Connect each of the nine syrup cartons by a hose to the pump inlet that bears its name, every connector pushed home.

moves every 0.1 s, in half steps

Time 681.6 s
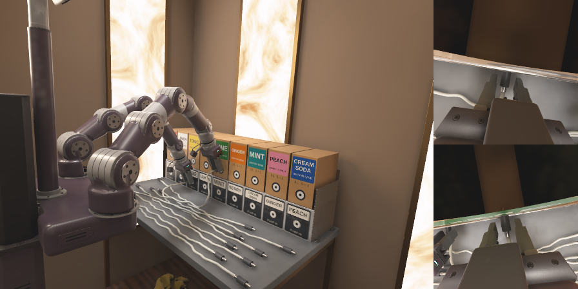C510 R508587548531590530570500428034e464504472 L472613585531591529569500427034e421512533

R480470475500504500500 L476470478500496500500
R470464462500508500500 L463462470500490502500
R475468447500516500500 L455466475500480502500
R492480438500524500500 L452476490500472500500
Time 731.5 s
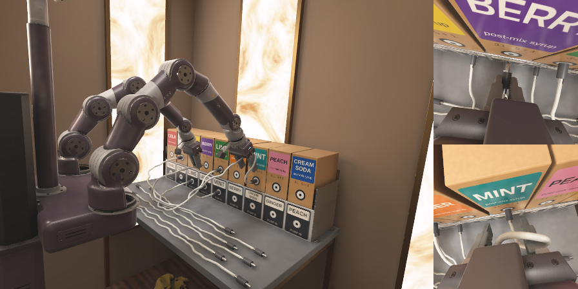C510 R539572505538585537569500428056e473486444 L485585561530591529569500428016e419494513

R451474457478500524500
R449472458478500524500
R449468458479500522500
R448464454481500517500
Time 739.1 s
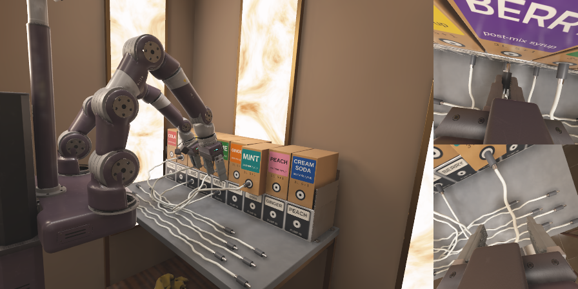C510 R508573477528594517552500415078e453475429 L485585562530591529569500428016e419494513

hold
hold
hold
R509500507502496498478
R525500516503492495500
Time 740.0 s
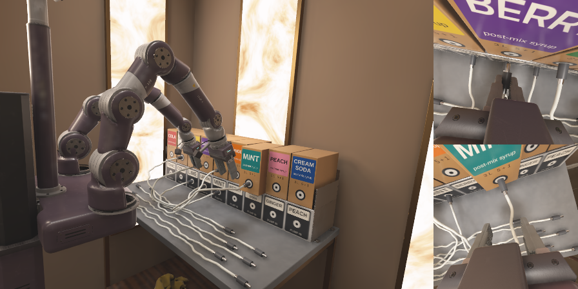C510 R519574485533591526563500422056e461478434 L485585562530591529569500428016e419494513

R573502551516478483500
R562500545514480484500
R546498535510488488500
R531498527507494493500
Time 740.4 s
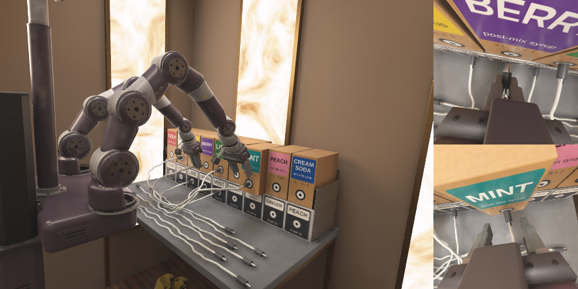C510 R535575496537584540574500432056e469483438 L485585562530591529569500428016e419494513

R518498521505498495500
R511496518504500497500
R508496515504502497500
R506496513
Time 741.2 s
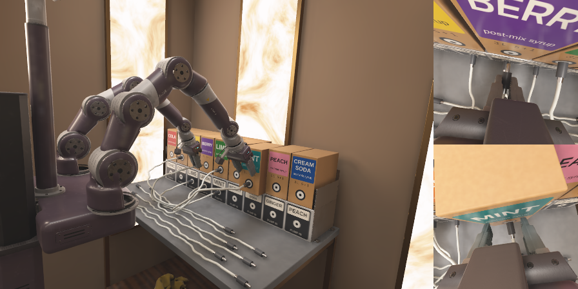C510 R538575501539582542573500432056e472486441 L485585561531591529569500428016e420495513

R515496518504506497500
R517496519
R518498521503506495500
R520496521
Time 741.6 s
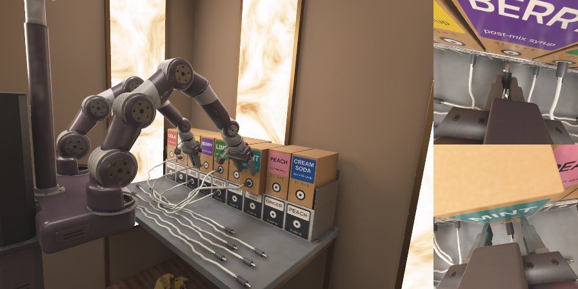C510 R539575503540581542572500431056e473486443 L485585561531591530569500428016e420495513

R520496523
R520496523503504495500
R518496521
R520494523
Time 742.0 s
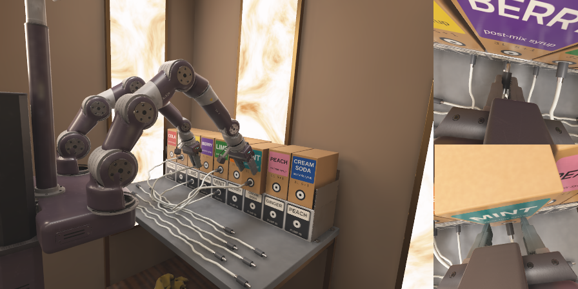C510 R541574506542581542571500429056e474487444 L485585561531591529569500428016e420495513

R518496521504504497500
R518494521
R517498519
R517496519503502495500
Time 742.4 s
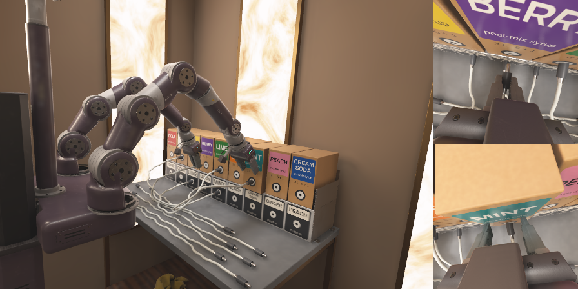C510 R542575508542581541570500428056e475488446 L485585561531591529569500428016e420495513

R518494521
R520496521
R520498521
R522496521
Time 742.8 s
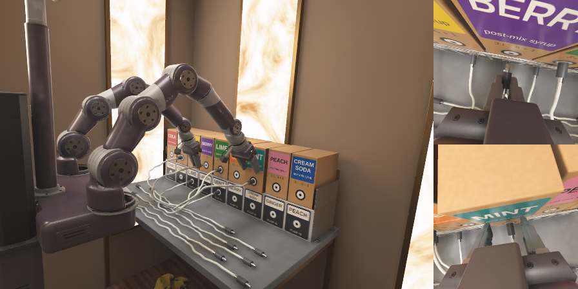C510 R544574510543580541569500428056e476490447 L485585561531591529569500428016e420495513

R517498518
R512494514
R510496511
R508496509
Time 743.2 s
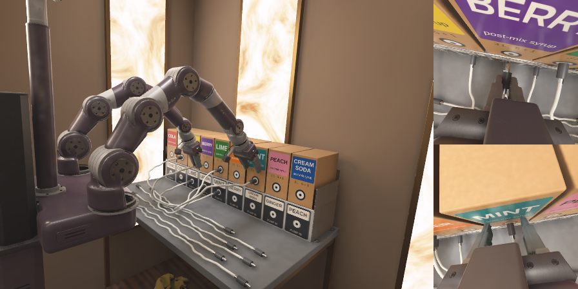C510 R546574513544580542569500428056e477491449 L485585561530591529569500428016e420495513

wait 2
R509496507
hold
R507496507
R500496502
R491494495500500500500
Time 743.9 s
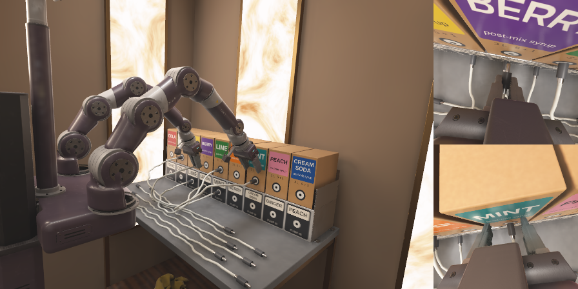C510 R546574513544580542569500428056e477491449 L485585561530591529569500428016e420495513

R477494485496502503500
R463494474495506507478
R455494471495514507500
R453498475493522507500
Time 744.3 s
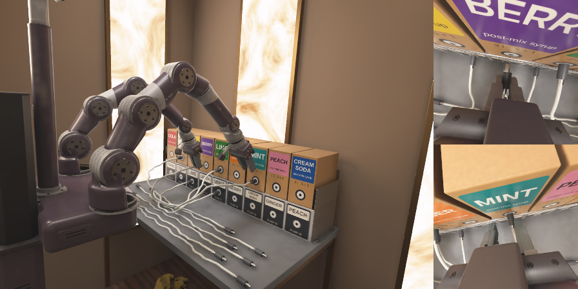C510 R540574509543582538566500425034e473487446 L485585562530591529569500428016e419494513

R457502483493530509500
R457504487493536509500
R457502487493540509500
R457502487495540509500
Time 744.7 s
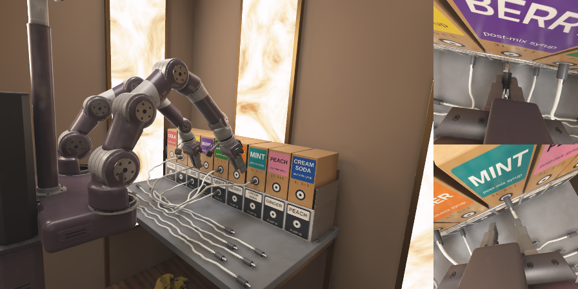C510 R531574506545586523546500411034e467486448 L485585562530591529569500428016e419494513

R455502487498540511500
R455504487498540511500
R459508486497538509500
R463514486497538509500
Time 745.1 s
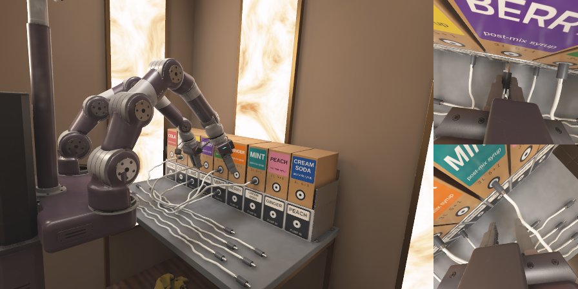C510 R522576503543590509519500402034e463485450 L485585562530591529569500428016e419494513

R469522483499540506500
R473526482500540502500
R476530480500540500500
R477530481500540500500
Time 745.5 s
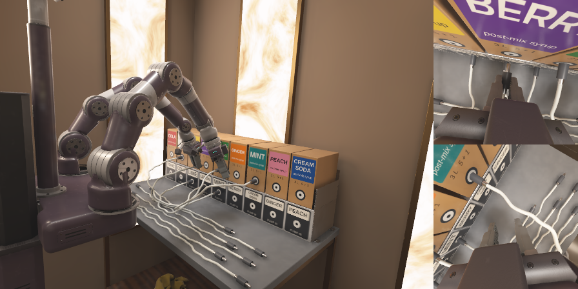C510 R517581500542591496491500400034e462488453 L485585562530591529569500428016e419494513

R477530481502540500500
R477532481502540500500
R477532481502538500500
R479536481504538499500
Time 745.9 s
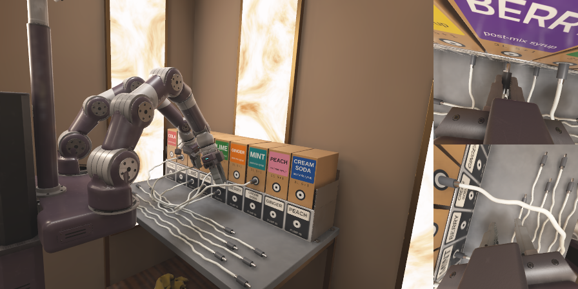C510 R512588496540591485463501407034e463491457 L485585562530591529569500428016e419494513

R482550479502538500500e513522528 Le502504502
R486566476500538500500
R490582475498536502500
R494590475498532502500
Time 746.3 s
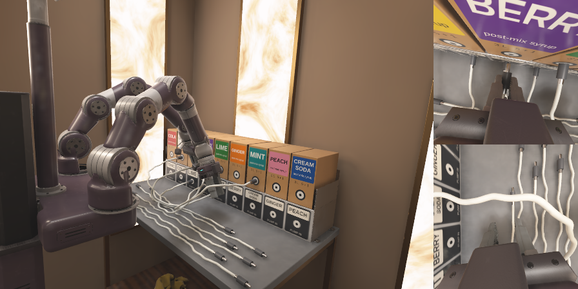C510 R509601492534591475439501421034e466498464 L485585562531591529569500428016e419495513

R496574478498524502500
R499548484500514500500
R499520492502506500500
R497504496502502500500
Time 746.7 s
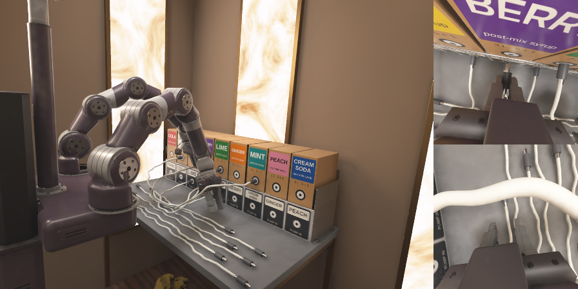C510 R509613488530591470430500429034e470505468 L485585562530591529569500428016e419494513

hold
R500498498
hold
hold
hold
R500498498
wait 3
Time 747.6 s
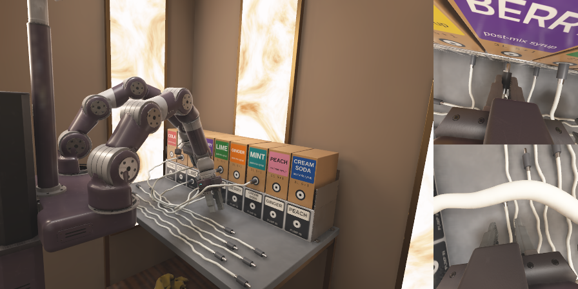C510 R509613488529591470429500429034e470505467 L485585562530591529569500428016e419494513

R503506495500500500494
R508514489
R517526479500500498500
R522532474500498498500
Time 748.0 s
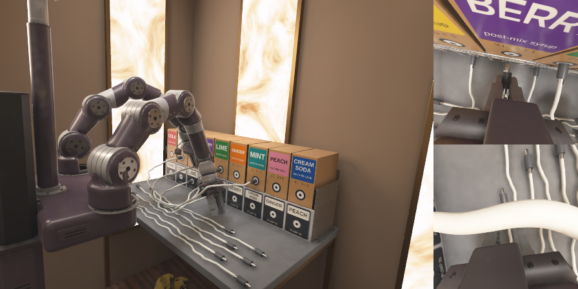C510 R512617485530591470429500429028e472507467 L485585562530591529569500428016e419494513

R527534469
R529532469
R531528467
R528524471
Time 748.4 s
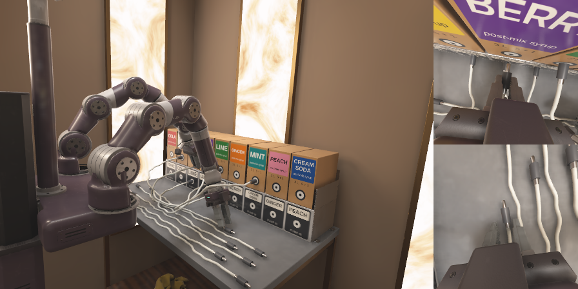C510 R518624479530591470430500429028e477512466 L485585562530591529569500428016e419494513

R521520478
R514518486
R507512491
R501506496
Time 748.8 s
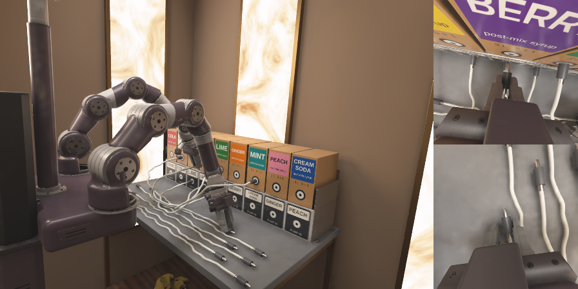C510 R521627477530591470430500429028e480514465 L485585562530591529569500428016e419494513

hold
hold
R500506498500500500472
hold
R502506500502498498500
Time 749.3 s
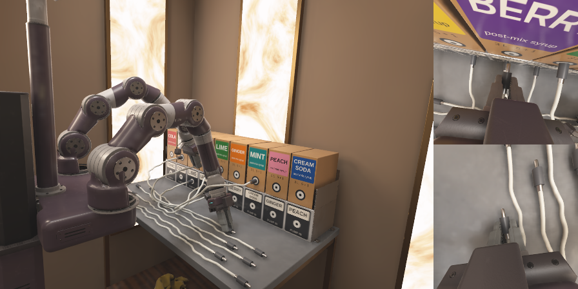C510 R520627476530591470430500429016e480515465 L485585561531591529569500428016e419495513

hold
R502504500
R498502502
R491498509
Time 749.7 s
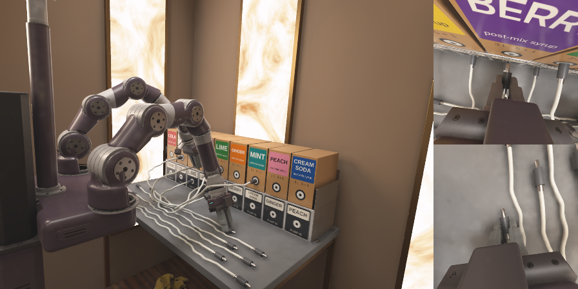C510 R520627477531590470430500428016e480514465 L485585562530591529569500428016e419495513

R483490521502496500500
R475480530502492500500
R472474539500482500500
R475476545498472500500
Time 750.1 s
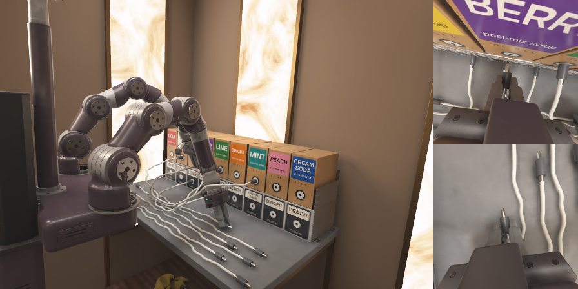C510 R516624482533590473435500424016e476512467 L485585562530591529569500428016e419494513

R481478548500466502500
R485480547500464502500
R491484542500464500500
R496488537500464500500
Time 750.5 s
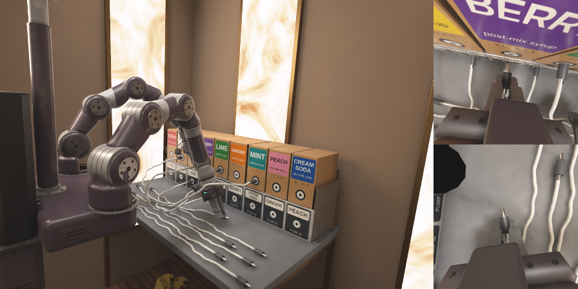C510 R514620491538591480454500411016e471510469 L485585562530591529569500428016e419494513

R500492535500462500500
R501492532502462500500
R503492530502462500500
R503490530500462500500
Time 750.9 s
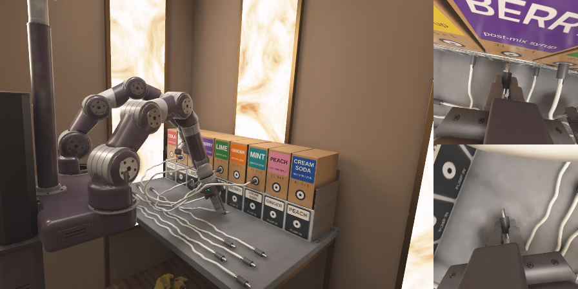C510 R514619499542590493482500402016e470508469 L485585562530591529569500428016e419494513

R503492530500464500500
R501492530500464500500
R501494530500462500500
R503494530500462500500
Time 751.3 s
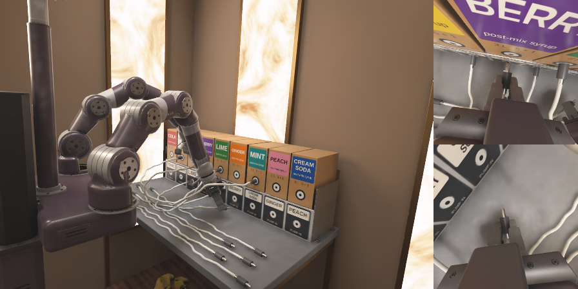C510 R514617506542590504509500400016e470508468 L485585562530591529569500428016e419494513

R504494528500462500500
R504496528500462500500
R504498528500462500500
R504498528500464502500
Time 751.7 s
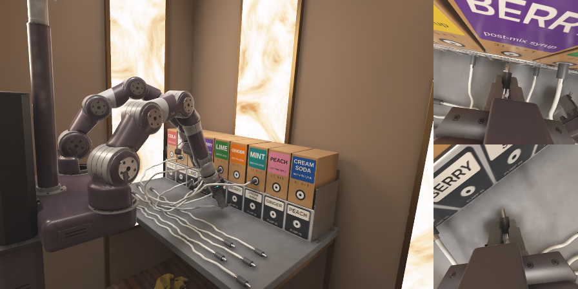C510 R516617512540591515536499407016e471508468 L485585562530591529569500428016e419494513

R504498528500464502500
R504498526498464502500
R506498525498464500500
R508498527500466500500
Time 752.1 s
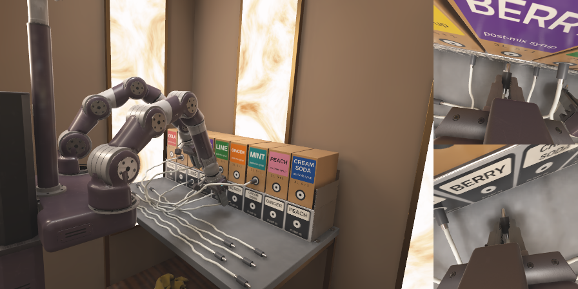C510 R517617518534591523558499419016e475508469 L485585562530591529569500428016e419494513

R510498523502474500500
R510498515504484497500
R505498507502492498500
R500498500
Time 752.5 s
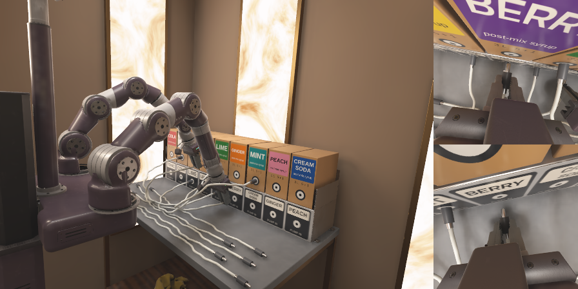C510 R519617522531591529569500427016e477509470 L485585562530591529569500428016e419494513

R498498498500498500500
hold
hold
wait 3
R495498497
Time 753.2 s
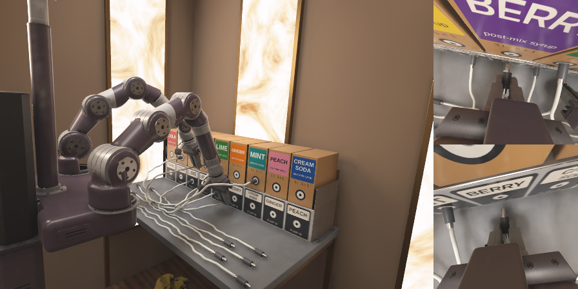C510 R519617522531591529569500428016e477509470 L485585562530591529569500428016e419494513

hold
hold
hold
hold
hold
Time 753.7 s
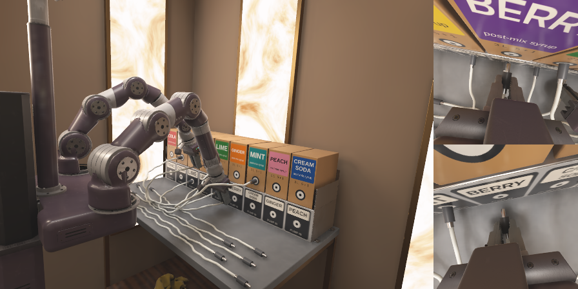C510 R519617522531591529569500428016e477508470 L485585562530591529569500428016e419494513

R507498505 L504498501
R514498512498498502500 L511498506
R514498514 L516500510
R512498512 L514498512500500500500
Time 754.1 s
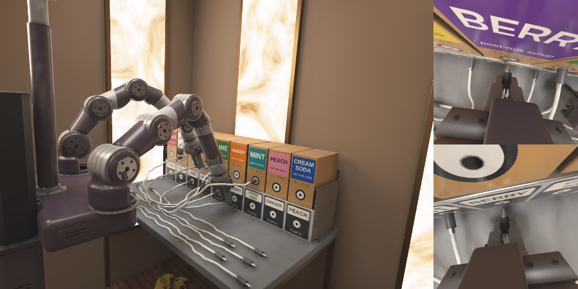C510 R521617525530591528569500428016e478510471 L487585563530591529569500428016e421496514

R512496512 L512496512
R514496512 L512496512
R514498512 L514498514
R516498514 L516498514
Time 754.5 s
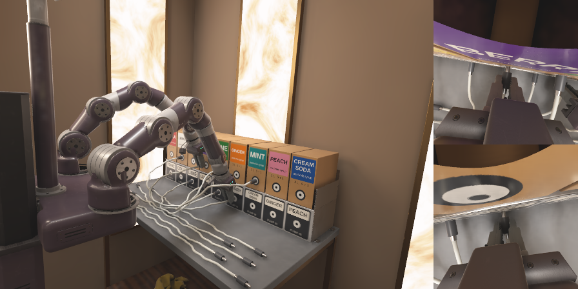C510 R524617527530591528569500428016e479512471 L490585565529591528569500428016e423498515

R519500519 L522498521
R524500524 L527498526
R524500524 L527498526
R527500526 L531498527
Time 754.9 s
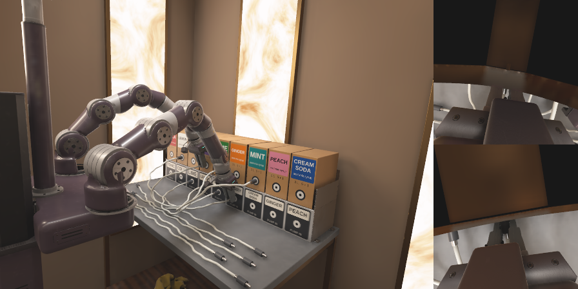C510 R526617528529592527570499428016e481516472 L491585567528592527569500428016e425502518

L528498526
hold
hold
R514500514 L516498514
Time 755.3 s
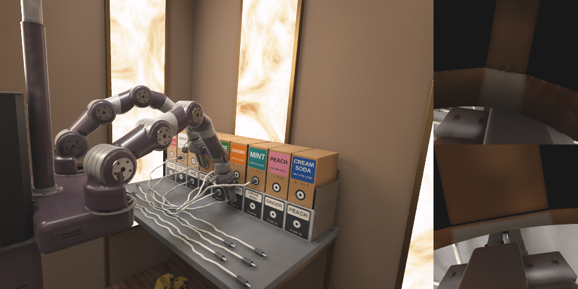C510 R526617529529592527570500428016e481516473 L492585567528592527569500428016e426503518

R508500509 L509498509
R500500502 L502498502
R495500495504500497518 L497498496503500495518
R493500495 L497498494
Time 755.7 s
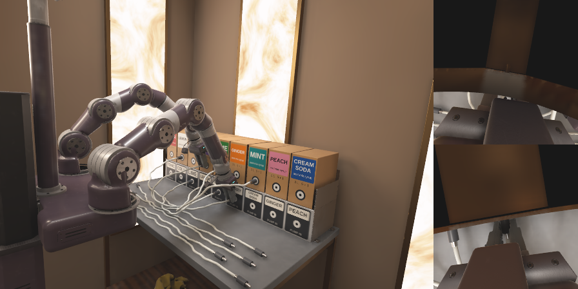C510 R526617529530591529570500428032e480514472 L492585568530591529569500428034e424500517

hold
hold
R495494497
R495490495 L493492495
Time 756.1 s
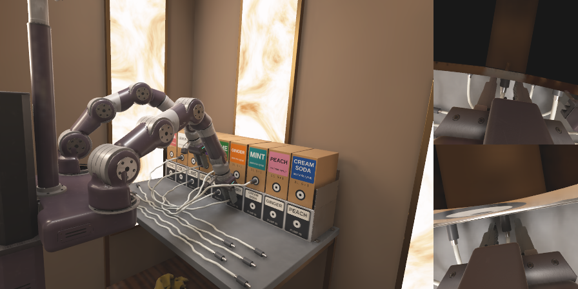C510 R525617528530591529570500428034e480513472 L491585567530591529569500428034e424499516

R490480489 L491486493
R483460482 L484474486
R478438477500502500500 L474466480500498500500
R475418474500504500500 L461460472500494500500
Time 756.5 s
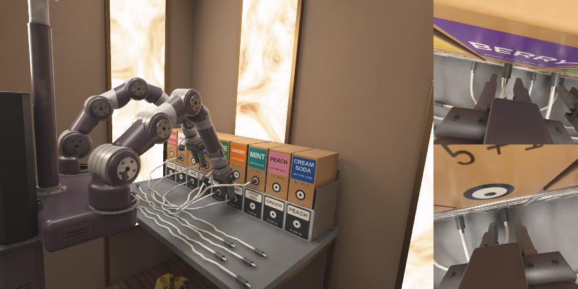C510 R522607525530591529569500428034e477506468 L487580564530591529570500429034e420495514

R475406470500506500500 L451460471500488500500
R476402465498510500500 L438470482500484500500
R479402459498516500500 L430480495500480502500
R483406448498526500500 L423492510500476502500
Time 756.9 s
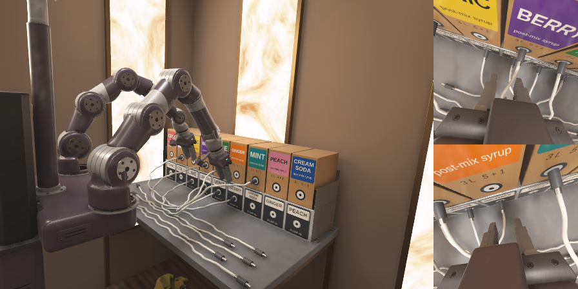C510 R518587517533591526562500422034e469491459 L474574561526591533578500438034e412487509

R486414437500532500500 L420500521500472502500
R491430431500536500500 L419502527500472500500
R496446426498538500500 L417502528500472500500
R504468422498540500500 L417504528500472502500
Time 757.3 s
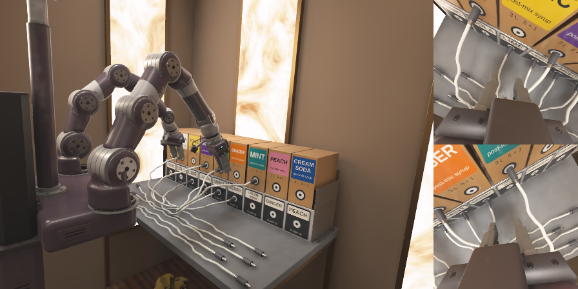C510 R516574504539591517541500409034e462481448 L458575567520591537589499454034e404484508

R508484422500540500500 L417504528500470502500
R512496421500540500500 L420502529500470500500
R512498421498540500500 L417502528500472500500
R511498419498540500500 L417504528500472502500
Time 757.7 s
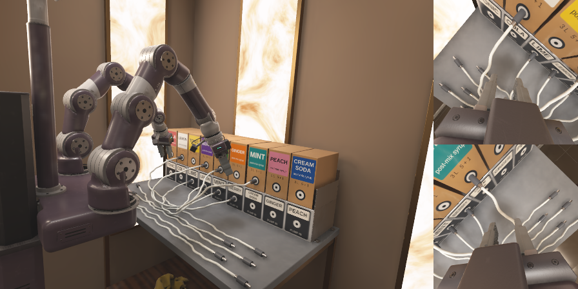C510 R519573488541591506514500401034e460477441 L441576573512591540596499473034e398482509

R509498419500538500500 L417502528500470502500
R509498419500538500500 L417504528500470502500
R509500419498540500500 L417504528500472502500
R508504424498540500500 L423508527502472502500
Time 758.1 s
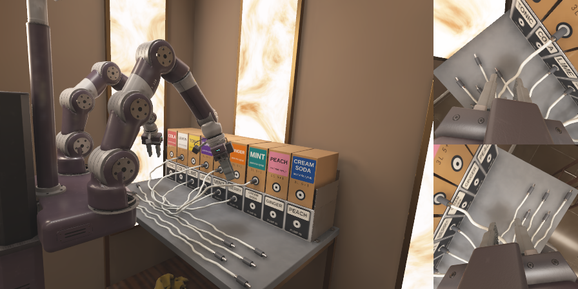C510 R521573472541591495486500401034e459476436 L424577579503591542600500493034e393482510

R507510430500540498500 L429516524500470502500
R503526441500540498500 L439528522500470502500
R497538454500538500500 L449538520500470500500
R494550464498538500500 L455546520502472500500
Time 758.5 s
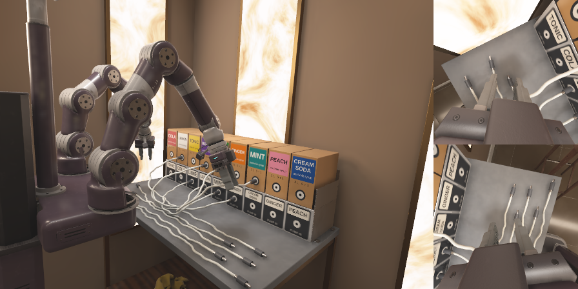C510 R521579460538591483459500409034e462476436 L412584583494591541599500514034e391484514

R491556469498538500500 L457550519502472502500
R491558471500536498500 L460550519502472502500
R492562473500534498500 L462550516500472502500e508534537
R493574479500528500500 L468556513500474500500e511536541
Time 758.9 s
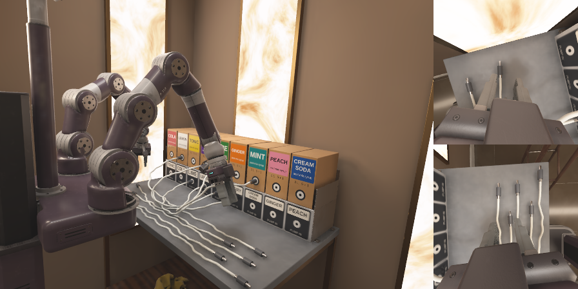C510 R520593455533591473437500422034e469482442 L404595587486591539594500534034e392491522

R494584487502520500500 L473564510500476500500
R497592494502512500500 L481570507502478500500
R497590496500508500500 L488568504502482500500
R498572498 L492552501502488500500
